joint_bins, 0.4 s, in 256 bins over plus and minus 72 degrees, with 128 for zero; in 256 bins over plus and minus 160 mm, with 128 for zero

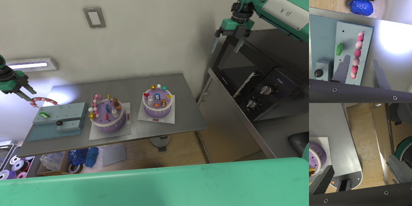R joints 103 51 -89 81 -83 102 -149, 653 -378 349, 0 1 -100, 0 -100 -1, 110. L joints 95 71 -102 74 93 -83 -83, 587 626 167, -1 1 -100, 100 7 -1, 40. Torso joints 674. Base. Camera 130 -4 638, 61 -4 -79, -7 -100 0

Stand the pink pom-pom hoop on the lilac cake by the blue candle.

128 128 128 128 128 128 128 255 123 128 128 128 128 134 128 94 128 128 128 128
